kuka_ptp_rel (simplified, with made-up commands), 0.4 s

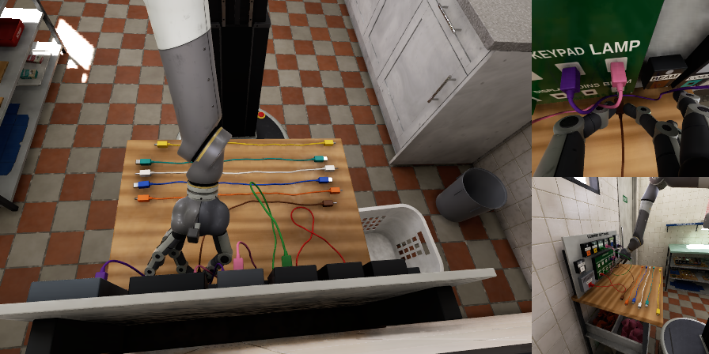R joints 23 68 9 100 11 -36 89, 724 -169 886, 67 -14 -73, -24 -97 -3, 10, tips 0 -19 176, 30 95 176, 0 15 178, -30 94 176. Torso joints 966. Camera 862 -120 1565, -45 17 -88, 16 98 11

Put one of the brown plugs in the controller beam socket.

PTP_REL {A1 -0.37, A2 0.35, A3 -0.11, A4 -1.43, A5 0.01, A6 1.21, A7 -0.39}
GRIP(0.5)
SET_thumb({thumb_x 0.0, thumb_y -1.9, thumb_z 1.0})
SET_index({index_x 0.0, index_y 0.7, index_z -1.4})
SET_middle({middle_x 0.0, middle_y 2.9, middle_z 1.0})
SET_ring({ring_x 0.0, ring_y -1.0, ring_z -0.4})
